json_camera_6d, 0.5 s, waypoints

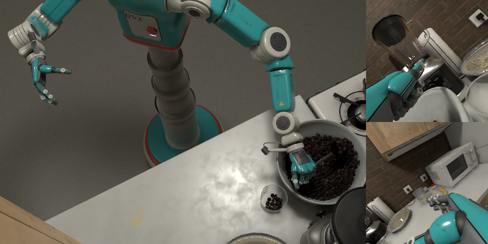R -286 -85 1090, 92 39 -10, -40 89 -23, 63, tips 10 -8 81, 14 69 82, 3 70 83, -8 70 80, -19 69 68. L 296 163 1166, 12 91 39, -33 -33 88, 0, tips 41 -64 52, 15 -29 38, 4 -30 37, -8 -28 31, -19 -29 31. Camera 2162, -9 -40 -91
{"right": {"position": [-0.286, -0.085, 1.090], "rotation": [0.000, -0.253, -0.968, -0.399, 0.887, -0.232], "gripper": 0.063, "thumb": [0.010, -0.008, 0.081], "index": [0.014, 0.069, 0.082], "middle": [0.003, 0.070, 0.083], "ring": [-0.008, 0.070, 0.080], "little": [-0.019, 0.069, 0.068]}, "left": {"position": [0.296, 0.163, 1.166], "rotation": [-0.936, 0.235, -0.261, -0.329, -0.333, 0.884], "gripper": 0.000, "thumb": [0.041, -0.064, 0.052], "index": [0.015, -0.029, 0.038], "middle": [0.004, -0.030, 0.037], "ring": [-0.008, -0.028, 0.031], "little": [-0.019, -0.029, 0.031]}}

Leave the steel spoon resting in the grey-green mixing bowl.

{"right": {"position": [-0.286, -0.085, 1.090], "rotation": [-0.002, -0.254, -0.967, -0.400, 0.887, -0.232], "gripper": 0.063, "thumb": [0.010, -0.008, 0.081], "index": [0.014, 0.069, 0.082], "middle": [0.003, 0.070, 0.083], "ring": [-0.008, 0.070, 0.080], "little": [-0.019, 0.069, 0.068]}, "left": {"position": [0.233, 0.175, 1.154], "rotation": [-0.980, 0.150, -0.133, -0.178, -0.346, 0.921], "gripper": 0.000, "thumb": [0.042, -0.064, 0.052], "index": [0.015, -0.031, 0.036], "middle": [0.004, -0.032, 0.035], "ring": [-0.008, -0.029, 0.031], "little": [-0.019, -0.029, 0.031]}}
